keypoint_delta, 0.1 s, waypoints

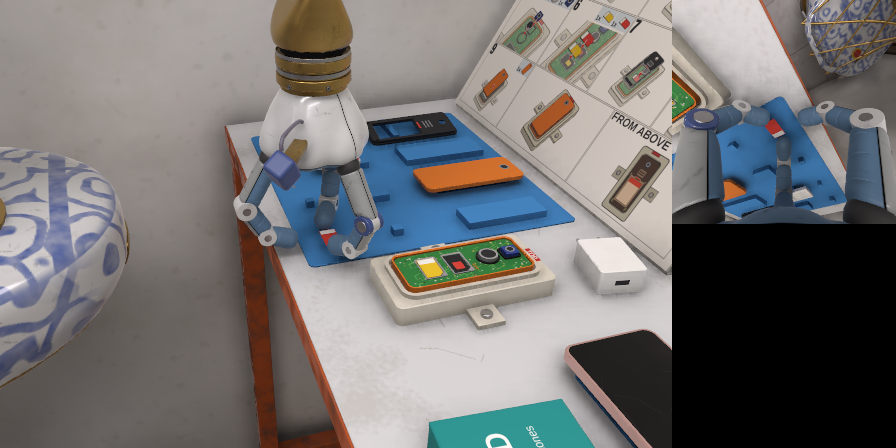R -20 329 510, -1 100 0, -73 0 69, 35, tips 0 -26 132, 22 12 132, -22 12 132. Camera 337, 0 52 85, 100 1 0

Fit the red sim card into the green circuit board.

R500501501497500501503501495t500501500i500500500m500500500
